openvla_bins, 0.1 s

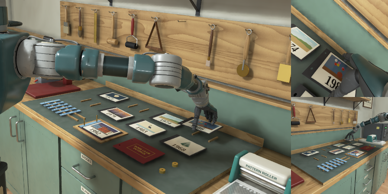R 243 123 1381, -9 94 34, 63 -21 75, 96, tips 14 -11 123, 24 127 113, 5 115 124, -15 127 113, -28 76 109. Base. Camera 612, 6 -95 -31

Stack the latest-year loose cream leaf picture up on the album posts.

128 129 128 128 128 128 255 128 128 128 128 128 128 128 128 128 128 128 128 128 128 128 128 128 128
